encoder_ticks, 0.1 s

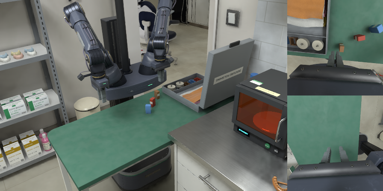R joints 19 9 3 108 -23 59 -95, 379 -354 160, 0 0 -100, -100 -1 0, 27. L joints -43 24 -9 122 -18 47 51, 315 52 120, 0 0 -100, 6 -100 0, 5. Torso joints 533. Base. Camera 1493 -766 804, -76 44 -48, 53 84 -6
2264,2147,2083,3279,1788,2722,965,27,1563,2318,1945,3439,1848,2584,2625,5,533,0,0,2048

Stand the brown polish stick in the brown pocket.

2264,2146,2083,3279,1788,2722,965,27,1562,2317,1945,3439,1848,2586,2626,2,533,0,0,2048
